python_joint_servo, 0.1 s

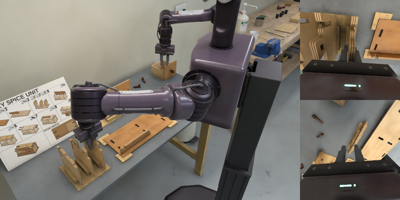R joints 122 75 -125 101 -84 7 13, 435 -429 209, 0 0 -100, -98 -18 0, 24. L joints 104 41 -128 94 -61 9 -58, 502 246 109, 0 0 -100, -34 -94 0, 13. Torso joints 829. Base. Camera -54 784 901, 35 -72 -60, -90 -43 -1
right.servo_j([2.132, 1.310, -2.189, 1.755, -1.467, 0.118, 0.227])
right.gripper.move(0.024)
left.servo_j([1.819, 0.719, -2.226, 1.642, -1.068, 0.152, -1.020])
left.gripper.move(0.013)
torso.move(0.829)
base.move(0.000, 0.000, 0.000)

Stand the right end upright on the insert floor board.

left.servo_j([1.818, 0.719, -2.225, 1.643, -1.066, 0.150, -1.020])
left.gripper.move(0.000)
